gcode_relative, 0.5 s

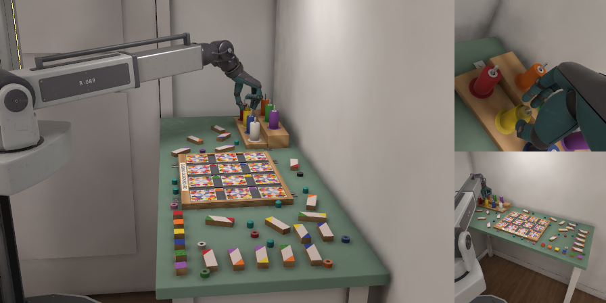R 589 596 91, 0 0 -100, 81 59 0, 28, tips 15 26 121, 24 69 123, 6 69 123, -9 32 79, -18 32 70. Base. Camera 814 -1173 557, -16 93 -34, 99 17 0

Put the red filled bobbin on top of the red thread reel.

G91 G1 X6.5 Y-41.4 Z45.1 A0.0 B-0.1 C-0.5 S28.3
